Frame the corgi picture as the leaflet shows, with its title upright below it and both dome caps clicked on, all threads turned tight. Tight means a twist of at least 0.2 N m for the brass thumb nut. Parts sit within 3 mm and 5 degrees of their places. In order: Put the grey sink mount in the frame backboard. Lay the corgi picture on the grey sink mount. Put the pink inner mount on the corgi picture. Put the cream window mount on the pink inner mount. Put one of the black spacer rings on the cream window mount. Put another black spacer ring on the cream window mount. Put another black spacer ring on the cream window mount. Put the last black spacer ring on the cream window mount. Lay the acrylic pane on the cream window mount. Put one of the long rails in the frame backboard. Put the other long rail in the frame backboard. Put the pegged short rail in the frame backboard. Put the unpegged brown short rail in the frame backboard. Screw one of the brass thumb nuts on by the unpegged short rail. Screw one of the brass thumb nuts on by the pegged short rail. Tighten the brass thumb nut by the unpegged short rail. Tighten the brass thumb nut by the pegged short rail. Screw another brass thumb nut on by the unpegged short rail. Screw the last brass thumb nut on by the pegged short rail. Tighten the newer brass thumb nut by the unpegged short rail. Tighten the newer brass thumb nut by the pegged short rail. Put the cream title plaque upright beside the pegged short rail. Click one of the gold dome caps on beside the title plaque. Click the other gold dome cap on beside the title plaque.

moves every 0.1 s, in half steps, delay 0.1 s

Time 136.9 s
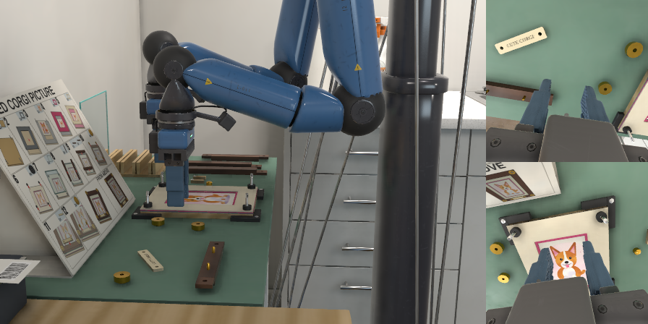C514 R460583596500600499507501600042e529545633 L474586529500600500506500600042e552545532

R527502602
R527502602
R527502602
R527500602
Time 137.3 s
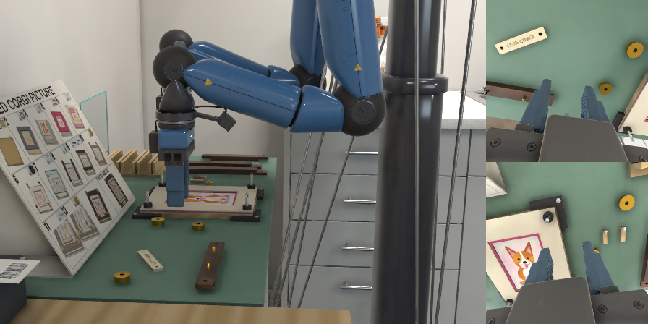C514 R466583619500600499506501600042e541547639 L474587529500600500506500600042e552545532

R527500602
R525502597
R522506587
R516514559
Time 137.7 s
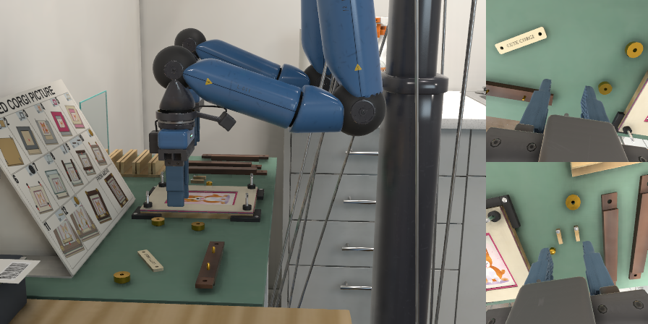C514 R472583641500600499507501600042e549546639 L474586529500600500506500600042e552545532

R508522530
R503516512
hold
hold
